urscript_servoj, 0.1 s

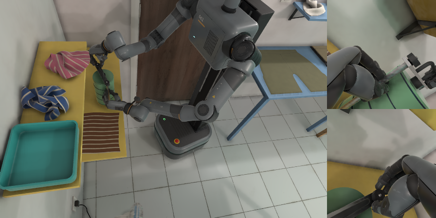R joints 32 13 -23 92 -15 -105 72, 627 -209 233, 4 -4 -100, 63 -77 5, 21, tips 15 26 124, 25 63 125, 6 63 124, -13 42 57. L joints 42 29 -77 73 66 28 79, 617 -77 148, 2 -100 1, -100 -2 0, 0, tips 17 -42 123, 24 -53 125, 6 -51 124, -13 -55 121. Torso joints 716. Base. Camera 768 619 1026, -36 -45 -82, -88 45 14
servoj([0.5506, 0.2258, -0.3998, 1.6086, -0.2626, -1.8350, 1.2511]) # right
rq_move(200) # right
set_thumb([0.015, 0.026, 0.124]) # right
set_index([0.025, 0.063, 0.125]) # right
set_middle([0.006, 0.063, 0.124]) # right
set_ring([-0.013, 0.042, 0.057]) # right
servoj([0.7285, 0.5076, -1.3392, 1.2781, 1.1511, 0.4844, 1.3813]) # left
rq_move(255) # left
set_thumb([0.017, -0.042, 0.123]) # left
set_index([0.024, -0.053, 0.125]) # left
set_middle([0.006, -0.051, 0.124]) # left
set_ring([-0.013, -0.055, 0.121]) # left
set_torso([0.716])
set_base([0.000, 0.000, 0.0000])

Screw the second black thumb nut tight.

servoj([0.5489, 0.2267, -0.3996, 1.6132, -0.2606, -1.8368, 1.2469]) # right
rq_move(188) # right
set_thumb([0.014, 0.023, 0.124]) # right
set_index([0.025, 0.067, 0.125]) # right
set_middle([0.006, 0.068, 0.124]) # right
servoj([0.7248, 0.5127, -1.3352, 1.2850, 1.1534, 0.4827, 1.3788]) # left
set_thumb([0.023, -0.066, 0.113]) # left
set_index([0.022, -0.034, 0.115]) # left
set_middle([0.006, -0.053, 0.125]) # left
set_ring([-0.013, -0.049, 0.118]) # left
set_base([0.000, 0.000, 0.0001])
